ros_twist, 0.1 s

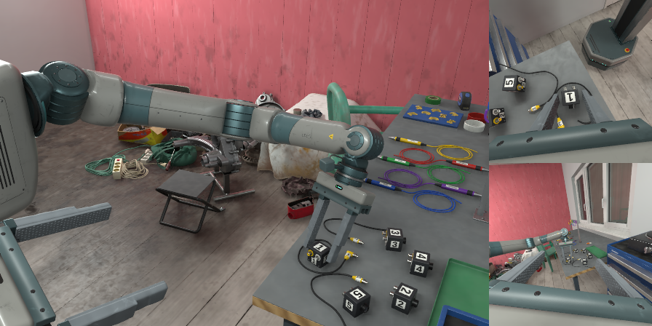R 577 -11 334, 16 97 -19, 93 -21 -31, 128. L 598 489 33, -9 -41 -91, -98 21 0, 58. Camera 974 -295 705, -53 70 -47, 80 60 1

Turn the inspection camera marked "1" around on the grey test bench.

right_twist: {linear: {x: 0.000, y: 0.000, z: 0.000}, angular: {x: 0.00, y: 0.00, z: 0.00}}
right_gripper: {position: 0.128}
left_twist: {linear: {x: 0.002, y: 0.000, z: -0.003}, angular: {x: 0.00, y: 0.00, z: 0.00}}
left_gripper: {position: 0.058}
